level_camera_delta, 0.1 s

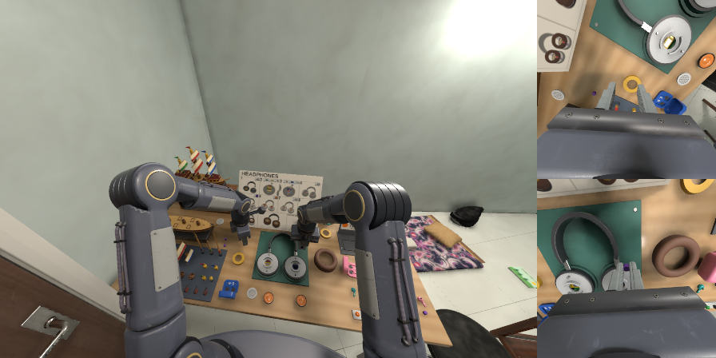R 148 728 427, 0 100 1, 99 0 -13, 11. L -105 685 440, 1 100 0, 29 0 -96, 39. Base. Camera 808, 0 63 78, 100 0 0

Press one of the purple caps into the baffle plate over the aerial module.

R475507474499500500489 L447480533501522500483 B500500500
